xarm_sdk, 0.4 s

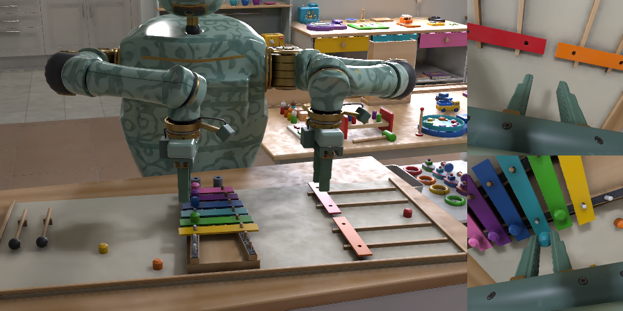R 574 -19 954, 0 0 -100, 100 -10 0, 17. L 535 258 958, 0 -1 -100, 100 7 0, 36. Base. Camera 1719 7 1456, -94 6 -35, 6 100 0
right.set_servo_cartesian([573.6, -19.1, 954.2, -179.8, 0.1, 84.4])
right.set_gripper_position(129)
left.set_servo_cartesian([535.2, 258.2, 958.2, -179.8, 0.4, 94.1])
left.set_gripper_position(276)
base.move(0.0, 0.0, 0.0)

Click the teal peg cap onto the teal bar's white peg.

right.set_servo_cartesian([566.3, 0.7, 940.3, -180.2, -0.4, 84.4])
right.set_gripper_position(0)
left.set_servo_cartesian([535.1, 263.1, 957.2, -179.8, 0.0, 94.1])
